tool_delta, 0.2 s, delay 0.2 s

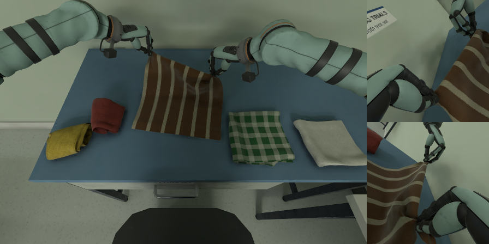R 97 376 412, -17 98 14, -75 -22 62, 0, tips 12 30 105, 18 41 105, 5 42 105. L -111 350 475, 24 96 17, -76 29 -58, 0, tips 11 -39 103, 17 -36 103, 3 -42 107. Base. Head 0 48. Camera 1296, 0 86 51, 100 0 0

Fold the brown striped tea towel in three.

R482507522502499504500t505532483i498480489m499490494 L482491529500498496500t505476486i498515491m502514492 B500500500 E500499
